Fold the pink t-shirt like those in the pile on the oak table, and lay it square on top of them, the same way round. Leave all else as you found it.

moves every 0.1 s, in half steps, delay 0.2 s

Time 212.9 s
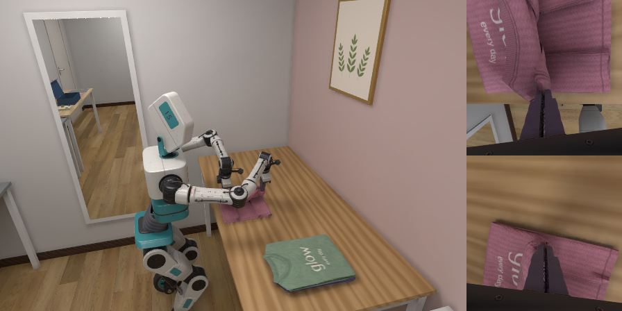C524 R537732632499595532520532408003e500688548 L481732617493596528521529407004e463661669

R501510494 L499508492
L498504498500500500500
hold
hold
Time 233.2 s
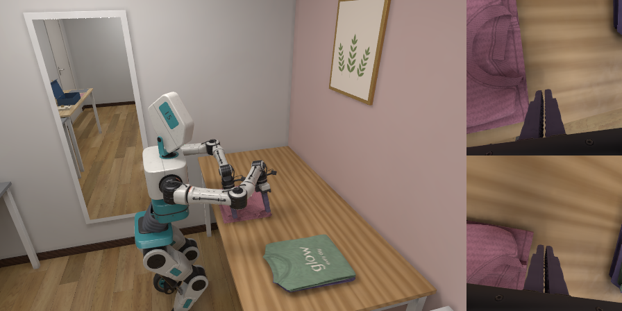C524 R542740593519596479522475406003e499680538 L496740582516596478522474406005e465673670

hold
L500500500
hold
R502500502500500500506 L500500502500502500505
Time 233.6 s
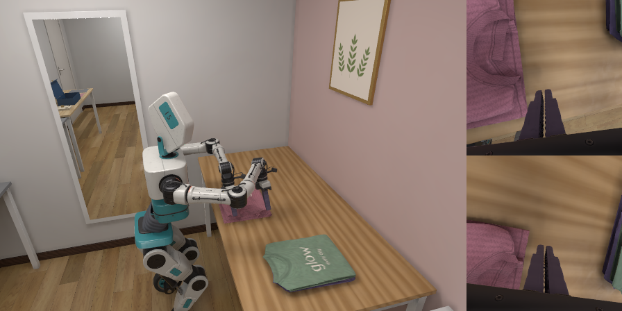C524 R542737592519596479522475406003e499679538 L496737582516596478522474406005e465673669

R501502508504502503500 L497504508504508501500
R500506514507502505512 L492506513508514501511
R501508518509500508500 L489508517512520504500
R500508522511500508507 L487508518514522504508
R500510524511500508500 L487510520514524504500
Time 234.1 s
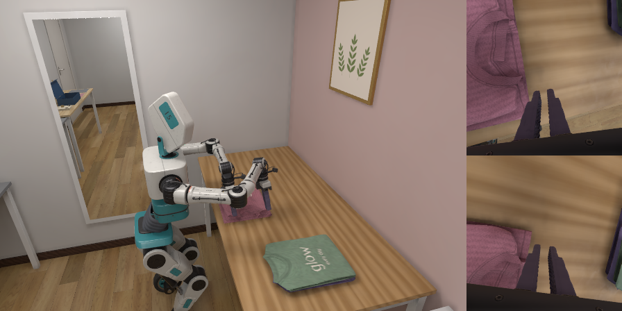C524 R542738594517597482522478405015e499680539 L494738583514597480515478404016e465673669

R502510527513500508509 L486510524516526503508
R502510529513502508500 L486510526515528504500
R500510526513502510508 L484510524515528504508
R502510527513500510500 L486510524515528504500
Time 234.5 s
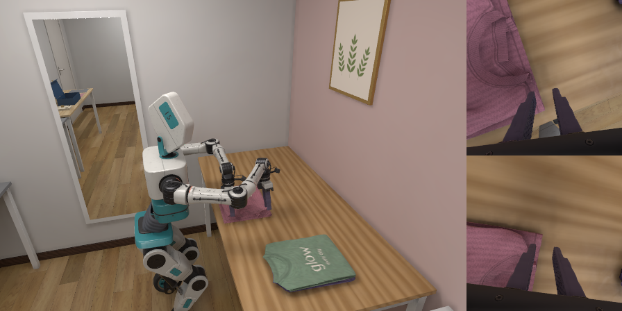C524 R542740600510599491522488403031e500682541 L492740588508599489496489401032e465672668

R502510527513500508506 L486508524516526503506
R500510524513500508500 L488508522514524502500
R500508522511500508505 L489508520512522504505e499490494
R501506518509500506500 L491508517512518504500e499494492
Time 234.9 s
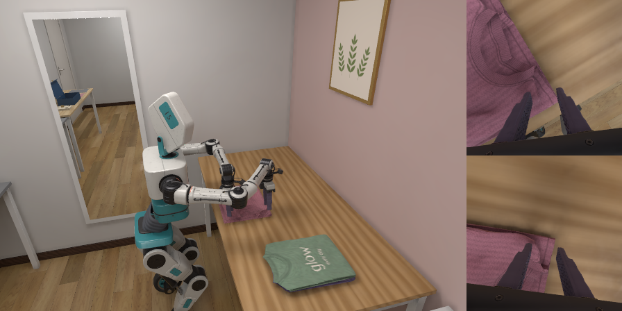C524 R542742606503600500522499403045e500685544 L488742594504600499476500403046e465672666

R500504514508502503500 L494504513510514502500e499498492
R501502508 L495502507506508501500e499496496
R502502502502500500500e498496498 Le498496500
hold
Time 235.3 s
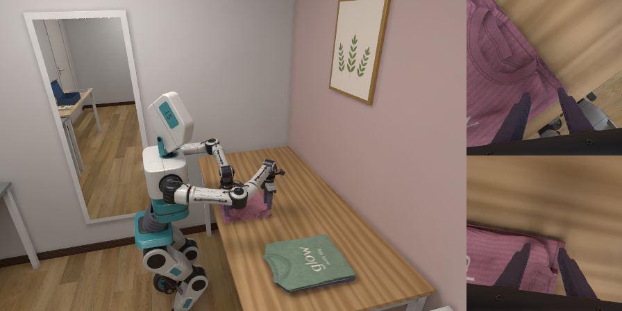C524 R542743609499600506521506403050e500686545 L487743597502600506464507407051e465671665

hold
R500514500 L500514498
R500526500 L500526498
R500530500500500502500 L500530500
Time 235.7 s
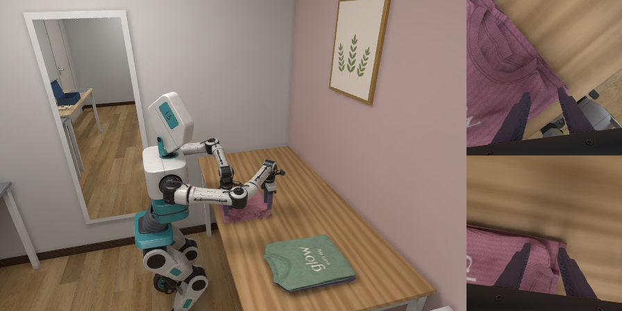C524 R543744609499600507522507403050e500685544 L487744597502600507464507407051e465671665

R502526500 L500528500
R500518500 L500518500
hold
hold
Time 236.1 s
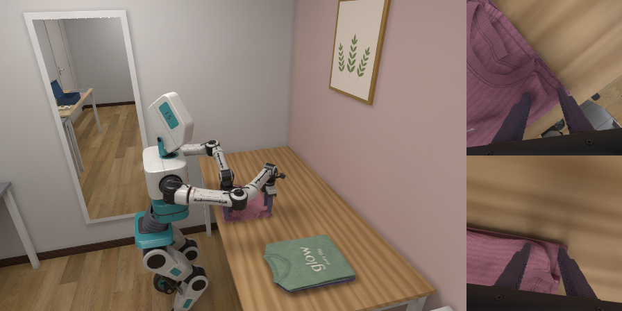C524 R543750609498600506522507403050e499688545 L486750597502600507464507407051e465675664

hold
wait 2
R502502500 L500502500
R502506500 L500504500
R500510500 L500506500
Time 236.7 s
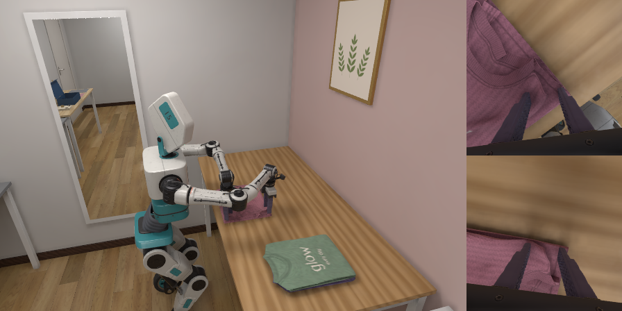C524 R543750609498600506522507403050e499688545 L487750597502600507464507407051e465675664

R500510500
R500510500 L500504500
R500510500 L500504500
R498510500 L500504500
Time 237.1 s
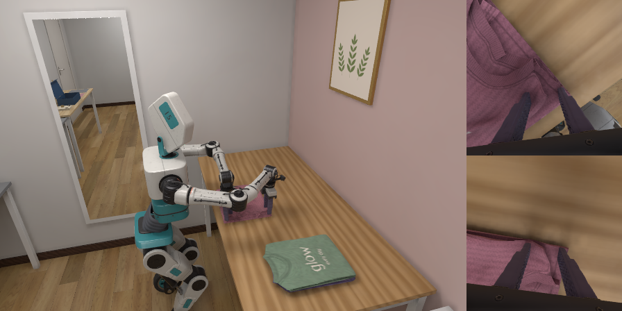C524 R543752609498600507522507403050e499689545 L487751597502600507464507407051e465675664

R498510500 L500504500
R500510500 L500504500
R500510500 L500504500
hold
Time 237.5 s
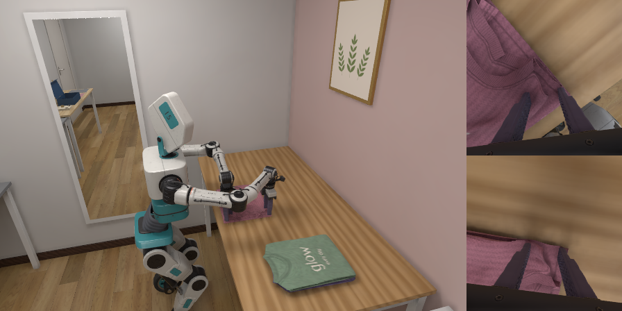C524 R543753609498600507522507403050e499690545 L486752597502600507464507407051e465676664

R498510500 L500504500
L500504500
L500504500
R498512500 L500504500
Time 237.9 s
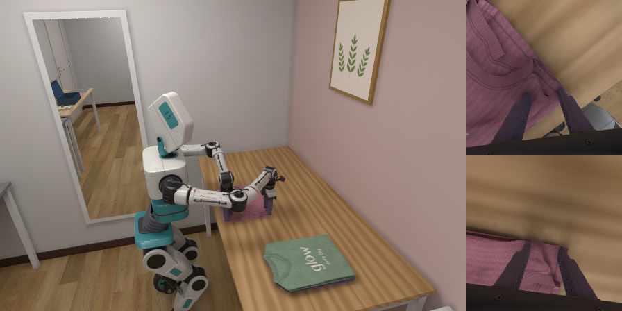C524 R543753610498600506522507403050e499690545 L486752597502600507464507407051e465676664

R500512500500500500495 L502506500500500500495
hold
R498512500500500502495 L500504500500500500495
L500506500
R500510498500500500492 L500506502500500500493
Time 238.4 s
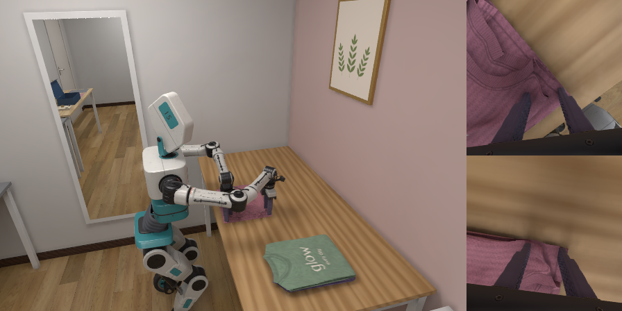C524 R543753610499600506522506403047e499690545 L486753597503600506464507407046e465676664

hold
R500512498500500500494 L502506502500500502493
hold
R500510498500500502492 L500506500500500500493
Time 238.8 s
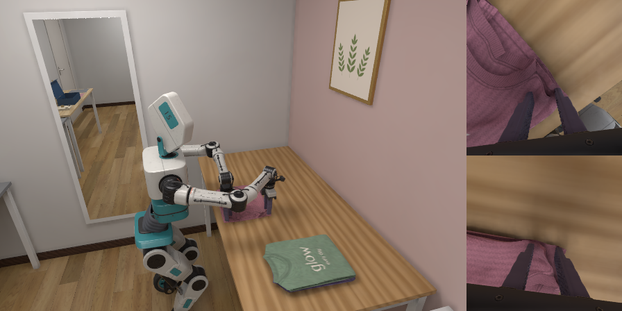C524 R543753610499600507522507403033e499690545 L486753597503600506464507407032e465676665

hold
R501510496500500500493 L500506500500500500493
hold
R501512496498500500493 L500506500500500502493
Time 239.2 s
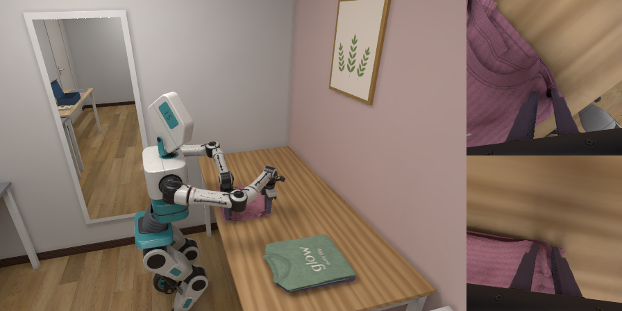C524 R543753610498600507522507403019e499690545 L486753597503600506464507407020e465676665

hold
R501512496498500502494 L498506498500500502495
hold
L500508498
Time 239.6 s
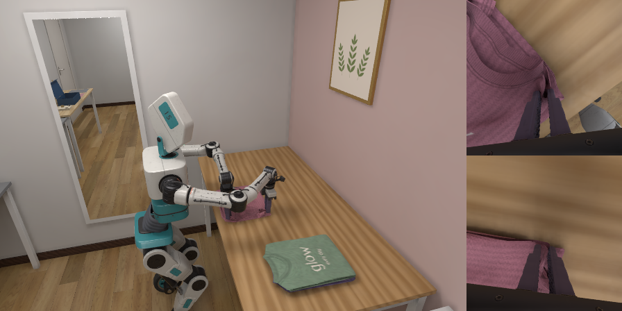C524 R543753610498600507522507403008e499690545 L487753597503600506464507407008e465676665

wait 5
R500514498
hold
L498506498
hold
hold
R501512496 L500508500
hold
hold
hold
